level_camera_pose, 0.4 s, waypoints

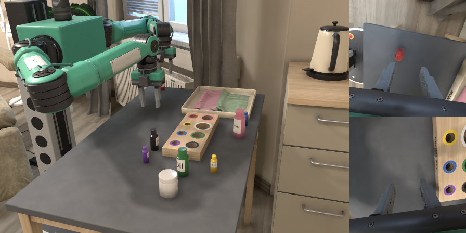R -102 421 1068, 2 100 0, 95 -2 -30, 46. L -64 451 1582, 1 100 -1, 95 -1 -30, 46. Base. Camera 1355, -1 41 91, 100 4 0
R474605517502600500595498470046 L484613645501600499595499470046 B500500500

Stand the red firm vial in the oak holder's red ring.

R470606510500600501595500469046 L480617648500600500595500469046
